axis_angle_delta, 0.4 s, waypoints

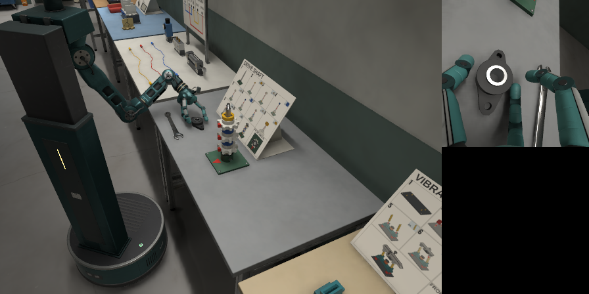R 255 -385 31, -69 -38 -62, -54 84 8, 59, tips 0 -78 152, 24 14 153, -7 4 152. Base. Camera -900 -856 839, 76 21 -62, 27 -96 1

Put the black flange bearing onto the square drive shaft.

position: -0.1 0.0 0.0; gripper: 4.7; thumb: 0.0 1.8 0.0; index: 0.0 0.0 0.0; middle: 0.0 0.1 0.0
base: 0.0 0.0 0.0
